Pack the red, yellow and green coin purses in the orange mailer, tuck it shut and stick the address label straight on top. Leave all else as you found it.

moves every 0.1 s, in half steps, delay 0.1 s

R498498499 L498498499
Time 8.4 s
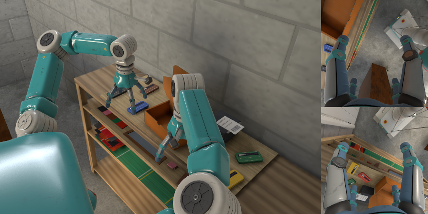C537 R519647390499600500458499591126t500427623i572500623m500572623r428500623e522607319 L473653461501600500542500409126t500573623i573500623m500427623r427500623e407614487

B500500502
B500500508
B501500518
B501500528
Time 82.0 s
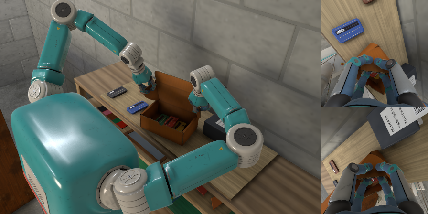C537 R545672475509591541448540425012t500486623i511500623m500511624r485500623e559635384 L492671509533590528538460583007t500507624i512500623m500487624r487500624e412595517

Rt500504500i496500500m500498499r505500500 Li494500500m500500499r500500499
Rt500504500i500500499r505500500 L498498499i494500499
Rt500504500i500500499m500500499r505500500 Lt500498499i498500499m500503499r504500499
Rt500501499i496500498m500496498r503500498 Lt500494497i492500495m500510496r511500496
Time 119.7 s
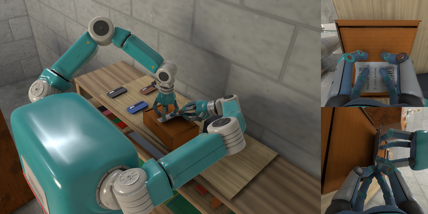C537 R530688485418546533504447585000t500494623i508500622m500507622r494500623e552642402 L511690488502600505517495598039t500527623i527500623m500475622r475500622e448605505

Rt500502499i497501499m499498499r503500499 Lm500497502
Rt500499500i501500500m500501500r499500500 Lr496500502
Rt500498500i502500500m500502500r498500500 Lm500496503r496500503
Rt500496500i503500500m500503500r496500500 Lr495500503
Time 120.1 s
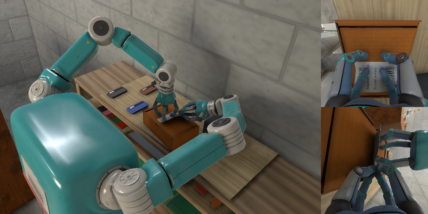C537 R530688485418546533504447585002t500493623i509500623m500508623r493500624e552642402 L511690488502600505517495598039t500527623i527500623m500475622r475500622e448605505

Rt500495500i504500500m500504500r495500500
Rt500488500i510500500m500510500r488500500 Lm500495502
Rt500486500i507500500m500507500r487500500 Lr494500502
Rt500485502m500505501r485500501 Lm500494502
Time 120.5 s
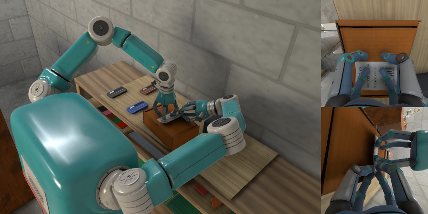C537 R529688485418546532504448585011t500490621i515500623m500514622r492500621e552642402 L511690488502600504517495598038t500527623i527500623m500475623r475500623e448605505

Rt500485503r484500503 Lr493500502
Rt500488503r488500503 Lm500493503
R504498495498500499500t500493502m500501500r493500502
R509498495497500497500t500496502 Lr493500503
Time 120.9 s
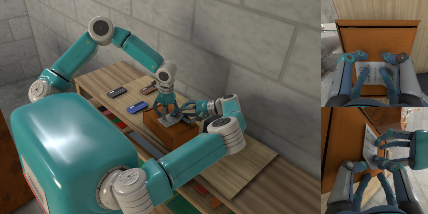C537 R530688486418546533504447585027t500477622i518500623m500518623r481500622e552641402 L511690488502600504517495598038t500527623i527500623m500475623r475500623e448605505

R518496491495500493500t500498502r496500502 Lm500492503r492500503
R525492485493500489500t500500501
R527488476499498482500t500502500r498500502 Lm500492502
R527484470505498471500t500503499r501500501 Lm500493502
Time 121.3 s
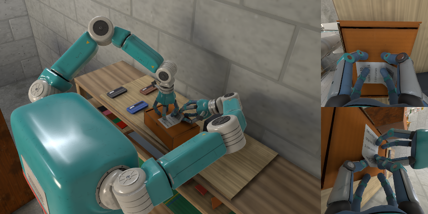C537 R532687484421552532501450586029t500475625i518500623m500518623r477500624e553638400 L511690488502600504517495598040t500527623i527500623m500473624r470500624e447605505

R512480466516498459500t500505499r504500499 Lr497500501
R502482463523496449500t500505499r505500499 Lr498500501
R499490460523496449500 Lm500493501
R498500468520496457500 Lr499500501
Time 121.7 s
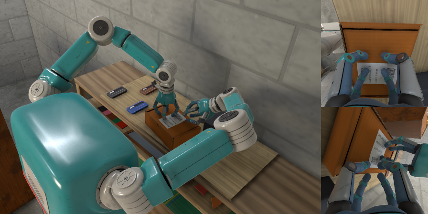C537 R536685477437568537485442580025t500480624i518500623m500518623r480500624e554625390 L511690488503600504517495598040t500527623i527500623m500473624r470500624e447605505

R499512479514498473500
R500522490507500488500 Lr500500501
R500522497501500496500 Lm500495501r501500501
R499514502 Lr502500501
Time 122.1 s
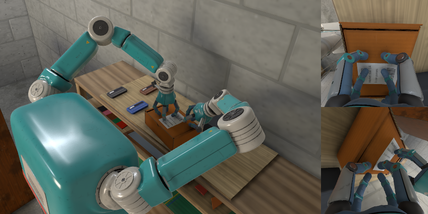C537 R536688472453576544471439574023t500482623i518500623m500518623r482500623e554618383 L511690488503600504517495598042t500527623i527500623m500472623r470500624e447605505

R499506502
Lm500496501r503500500
Lr504500500
Rt500497501 Lm500497501
Lr505500500
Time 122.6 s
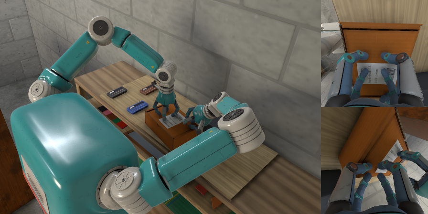C537 R536689472453577544470439574021t500484622i518500623m500518623r482500623e554619383 L511690488503600504517495598042t500527623i527500623m500471623r470500624e447605505

R499502502t500496502 L496508502m500498501r506500500
R500504500 L500500500
Rt500495502 L511494493499502502500r505500500
L521490486497502500500m500499501r503500500
Rt500493503 L528492484496502499500m500502500r499500500
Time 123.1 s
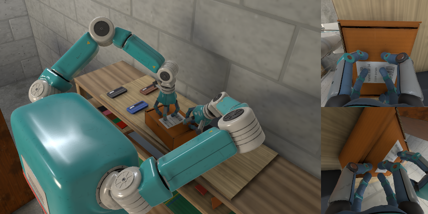C537 R536689472453577544470439574020t500485622i518500623m500518623r482500623e554619383 L514689487502600504518496598044t500527623i527500623m500470624r476500624e449606504

L527500483497502497500m500503499
Rt500492503 L514508489498502499500m500503499
L502510491
Rt500491503 L488508490r498500500
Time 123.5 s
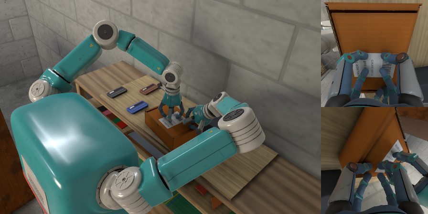C537 R536689473453577544470439574021t500484622i518500623m500518623r482500623e554619383 L517690484503600502519498598041t500527623i527500623m500473623r475500623e452608502

R500504500 L480508484
L481508485
Rt500491503 L492506488r498500500
Rt500491504 L504506498
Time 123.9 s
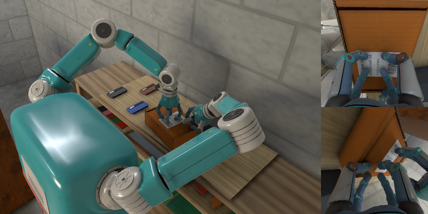C537 R536689473453576544470439574021t500483622i518500623m500518623r482500623e554619383 L515690482503600502519497598040t500527623i526500623m500475623r474500623e451606502

Rt500490504 L516506505t500499500
L526506513m500498501r498500501
L526504519i500500501
Rt500489504 L526504521
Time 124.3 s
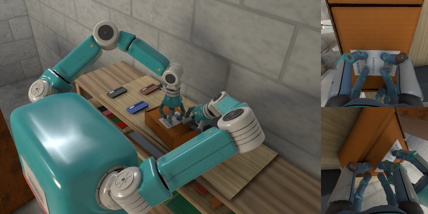C537 R536689473453576544470439574022t500483623i518500623m500518623r482500623e554619383 L519690484503600502519498598038t500525623i527500623m500473623r474500622e453609502

L522506520t500502501
L511506514
L497508507t500503501r497500502
Rt500489503 L484508500
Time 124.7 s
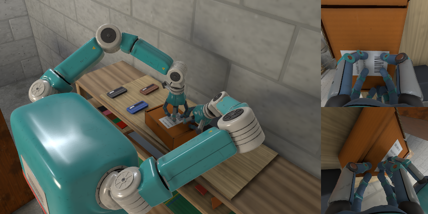C537 R536689473453576544470439574022t500483623i518500623m500518623r482500623e554619383 L522690486503600502519498598040t500526623i526500623m500472623r473500623e454611502

L475508493t500503501r497500501
Rt500488504 L476508488t500501500i501500500
Rt500488504 L482508491t500499500r501500501
L489508494
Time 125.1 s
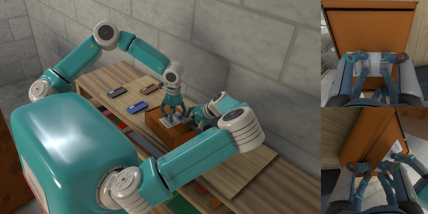C537 R536689473453576544470439574022t500483623i518500623m500518623r482500623e554619383 L518690484504600502519497598041t500528624i526500623m500473623r470500624e452609503

Rt500488504 Lr503500501
L494508498r504500500
Rt500487504 Lm500500499
L494506498500502503500r504500500
R498498499 L494500498r505500500
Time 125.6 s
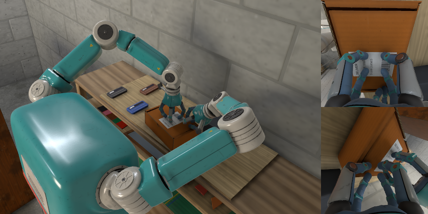C537 R536689473453576544470439574022t500483623i518500623m500518623r482500623e554619383 L518690484504600502519497598040t500527624i526500623m500473623r470500624e452608503

R500488497 L494494495
R500474490 L492488481m500500501r504500499e501488486
R502464481t500492502 L492486468r501500499
R504462467t500503499 L491496467r499500500
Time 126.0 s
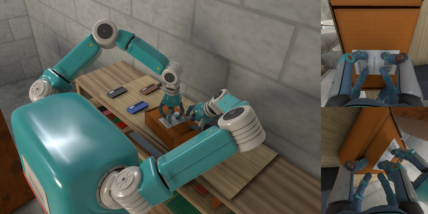C537 R537684471453577544470440574034t500471626i518500623m500518623r482500623e554616380 L517688481503600502520498598041t500527624i527500623m500473623r475500623e452606500

R505468455t500509497e498476458 L493508474r498500500
R507476449t500510497e499478453 L496512486
R507480449 L497510495
R504486460 L500498500
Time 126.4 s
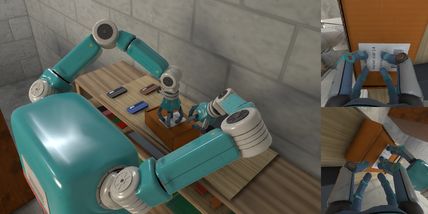C537 R538679462453577544470439574025t500480624i518500623m500518623r482500623e553612373 L516690477503600502520497598040t500527624i527500623m500473623r474500623e453606499

R501490473 L503492503
R501494486 L517486511
L528484520
L535488523
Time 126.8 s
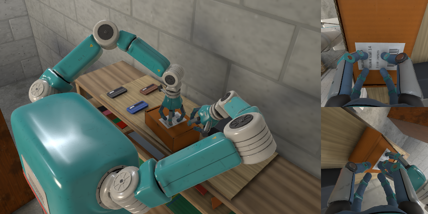C537 R539678457453576544470439574024t500481623i518500623m500518623r482500623e554611367 L518688479503600502519498598040t500527624i527500623m500473624r474500623e453607499

L537496525
L526508519
L515514510
L505510504
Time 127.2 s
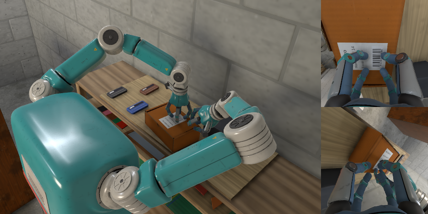C537 R539678457453577544470440574024t500481623i518500623m500518623r482500623e554611367 L525689483502600502519498598040t500527624i527500623m500473624r474500623e457612499

L500502500
L500488500
L500474500
L498466499
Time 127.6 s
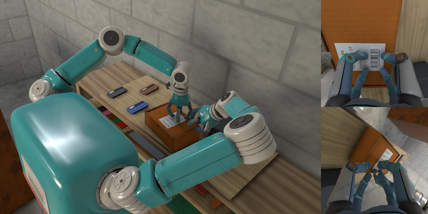C537 R539678457453577544470440574024t500481623i518500623m500518623r482500623e554611367 L526688484503600502520498598040t500527624i527500623m500473624r474500623e457613499

L497470497
hold
L498494499
hold
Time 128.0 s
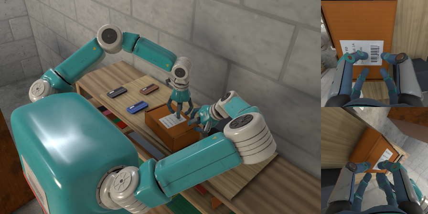C537 R539678457453577544470440574024t500481623i518500623m500518623r482500623e554611367 L526684484503600502520498598040t500527624i527500623m500473624r474500623e456610498

hold
R498492499t500496500i505500500m500504500r496500500 L487490510t500504500i504500500m500497500r496500500
R498488496t500488500i513500500m500513500r487500500 L473480524t500512500i512500500m500488500r488500500
R495480493t500480500i521500500m500521500r479500500 L455468543t500514500i514500500m500486500r485500500
R493472489t500482500i519500500m500520500r480500500 L439458556
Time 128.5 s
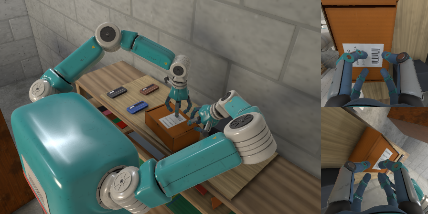C537 R539677457453576544471440574038t500473623i525500623m500525623r475500624e553610366 L522681488503600502519498598054t500534624i533500623m500467624r467500623e451607503

R494464488i513500500m500513500 L432454566r494500500
R493462487 L430454567
R493464487 L433454564
R493468489 L434456560i501500500e429478527
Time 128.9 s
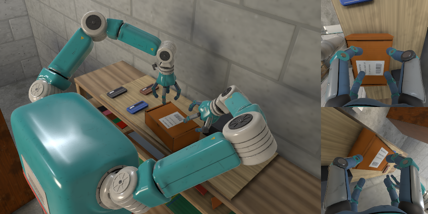C537 R538669454453577544471439574069t500459623i541500623m500541623r459500624e551607362 L508672502503600502519498598069t500541624i541500623m500459624r459500623e434601513

R496478492 L449466547
R499486494 L466476529
R500492497 L483488515
hold
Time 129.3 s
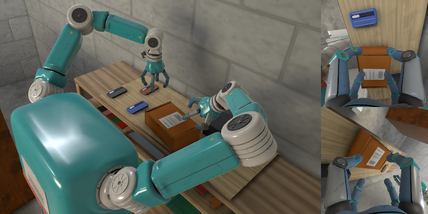C537 R537666453453577544470440574069t500459623i541500623m500541623r458500623e551606360 L499666511503600502520498598069t500541624i541500623m500459624r459500623e426599515

hold
hold
hold
hold
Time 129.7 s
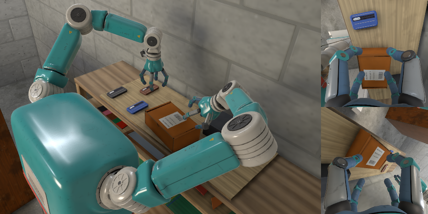C537 R537665453453576544471439574069t500459623i541500623m500541623r458500623e550606360 L498666511503600502520497598069t500541624i541500623m500459624r459500623e425599516

hold
hold
hold
L498496499
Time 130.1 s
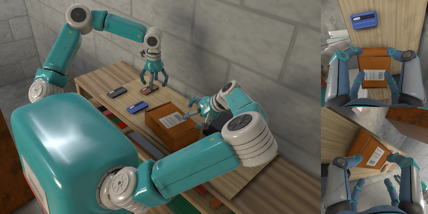C537 R537665453453576544471439574069t500459623i541500623m500541623r458500623e550606360 L498666511503600502520497598069t500541624i541500623m500459624r459500623e425599516

hold
hold
hold
hold
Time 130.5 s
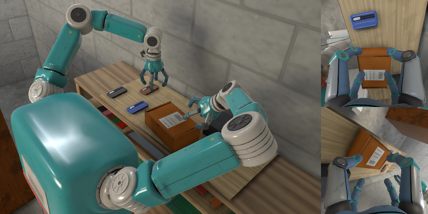C537 R537665453453576544471439574069t500459623i541500623m500541623r458500623e551606360 L498666511503600502520497598069t500541624i541500623m500459624r459500623e425599516

done
